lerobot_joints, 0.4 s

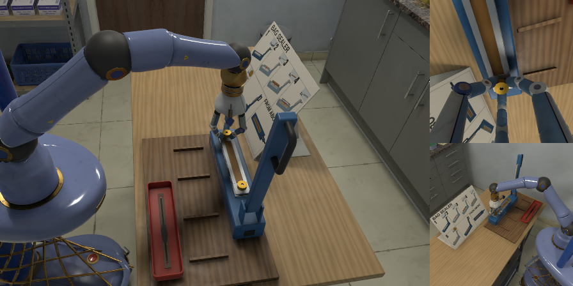R joints -11 43 35 75 -25 70 -112, 526 290 107, -1 0 -100, -93 36 1, 19, tips 0 -18 146, 16 8 146, -14 10 146. Torso joints 457. Base. Camera 619 -518 818, -11 72 -68, 97 21 7
{"j1.pos": -10.9, "j2.pos": 43.3, "j3.pos": 35.4, "j4.pos": 75.0, "j5.pos": -24.7, "j6.pos": 69.6, "j7.pos": -111.7, "grip.pos": 14, "thumb_x.pos": 0.0, "thumb_y.pos": -17.7, "thumb_z.pos": 146.0, "index_x.pos": 16.2, "index_y.pos": 8.1, "index_z.pos": 145.6, "middle_x.pos": -14.3, "middle_y.pos": 9.7, "middle_z.pos": 145.6, "t1.pos": 456.9, "forward.pos": 0.0, "left.pos": 0.0, "turn_left.pos": 0.0}

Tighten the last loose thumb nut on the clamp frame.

{"j1.pos": -17.4, "j2.pos": 40.8, "j3.pos": 24.3, "j4.pos": 75.0, "j5.pos": -16.9, "j6.pos": 68.0, "j7.pos": -65.9, "grip.pos": 3, "thumb_x.pos": 0.0, "thumb_y.pos": -2.9, "thumb_z.pos": 138.6, "index_x.pos": -2.3, "index_y.pos": -1.1, "index_z.pos": 134.3, "middle_x.pos": 3.8, "middle_y.pos": -3.1, "middle_z.pos": 134.7, "t1.pos": 457.0, "forward.pos": 0.0, "left.pos": 0.0, "turn_left.pos": 0.0}
